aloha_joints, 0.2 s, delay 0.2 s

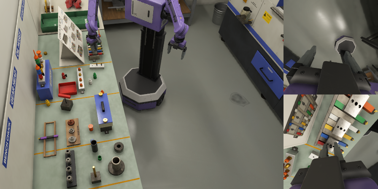R joints 136 10 16 100 -15 -49 136, 513 -190 79, 0 0 -100, -99 12 0, 23. L joints 161 -14 -42 116 46 -72 -32, 380 431 246, 0 0 -100, 0 -100 0, 94. Torso joints 774. Base. Camera 1646 858 1351, -57 -30 -76, -52 85 6
[2.813, -0.237, -0.739, 2.029, 0.799, -1.250, -0.567, 1.00, 2.376, 0.173, 0.286, 1.738, -0.256, -0.863, 2.381, 0.24, 0.774, 0.000, 0.000, 0.000]

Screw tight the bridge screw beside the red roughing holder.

[2.814, -0.237, -0.741, 2.027, 0.799, -1.253, -0.566, 1.00, 2.294, 0.387, 0.482, 1.739, -0.564, -1.024, 1.585, 0.25, 0.773, 0.000, 0.000, 0.000]
